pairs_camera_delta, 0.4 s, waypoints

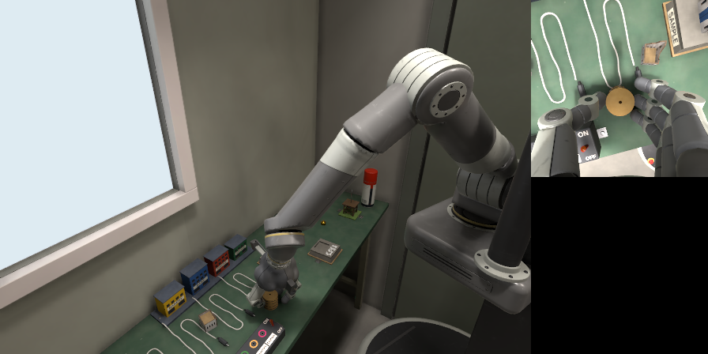R 14 338 831, -10 76 64, 80 -32 51, 40, tips 0 -32 175, 30 31 178, 0 31 178, -30 31 178. Camera 1361, -5 -91 -42

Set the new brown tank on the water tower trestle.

position x=+2 y=-16 z=-5 rotation rx=-0.1 ry=+0.8 rz=-0.1 grip=-17 thumb thumb_x=+0 thumb_y=+8 thumb_z=-2 index index_x=+0 index_y=-5 index_z=-1 middle middle_x=+0 middle_y=-7 middle_z=-2 ring ring_x=+0 ring_y=-5 ring_z=-1
